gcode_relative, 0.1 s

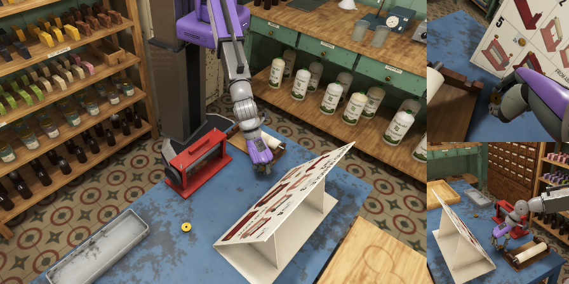R 553 -487 27, -3 2 -100, 90 -43 -4, 22, tips 15 28 122, 24 65 123, 6 64 123, -8 29 64, -17 31 56. Base. Camera 747 -1151 852, -36 60 -72, 85 53 2

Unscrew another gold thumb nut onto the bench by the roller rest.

G91 G1 X-0.6 Y0.3 Z-1.5 A0.0 B0.0 C0.0 S6.9
M100 (thumb) -0.5 -2.6 0.0
M100 (ring) -0.8 -0.1 -1.0
